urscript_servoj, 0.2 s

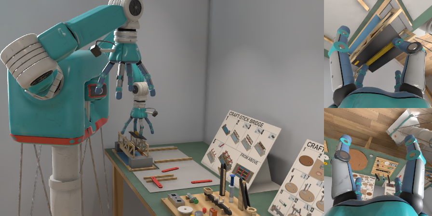R joints 67 92 -28 121 -61 113 145, 310 -371 480, 0 0 -100, 0 100 0, 126, tips 0 -73 123, 72 0 123, 0 72 123, -72 0 123. L joints -25 121 -27 131 -97 33 -27, 182 494 153, -5 0 -100, 45 -89 -2, 74, tips 0 46 123, 75 0 122, 0 -42 123, -75 0 122. Torso joints 566. Base. Camera 541 -1416 633, -12 98 -18, 99 13 2
servoj([1.1693, 1.5993, -0.4856, 2.1032, -1.0601, 1.9809, 2.5249]) # right
rq_move(0) # right
set_thumb([0.000, -0.073, 0.123]) # right
set_index([0.072, 0.000, 0.123]) # right
set_middle([0.000, 0.072, 0.123]) # right
set_ring([-0.072, 0.000, 0.123]) # right
servoj([-0.4313, 2.1156, -0.4732, 2.2919, -1.7008, 0.5728, -0.4788]) # left
rq_move(104) # left
set_thumb([0.000, 0.046, 0.123]) # left
set_index([0.075, 0.000, 0.122]) # left
set_middle([0.000, -0.042, 0.123]) # left
set_ring([-0.075, 0.000, 0.122]) # left
set_torso([0.566])
set_base([0.000, 0.000, 0.0000])

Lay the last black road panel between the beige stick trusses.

servoj([1.1691, 1.5988, -0.4859, 2.1020, -1.0606, 1.9811, 2.5241]) # right
servoj([-0.4320, 2.1299, -0.4963, 2.2930, -1.6883, 0.5508, -0.4959]) # left
rq_move(135) # left
set_thumb([0.000, 0.030, 0.120]) # left
set_middle([0.000, -0.020, 0.118]) # left
set_base([0.000, 0.000, 0.0002])
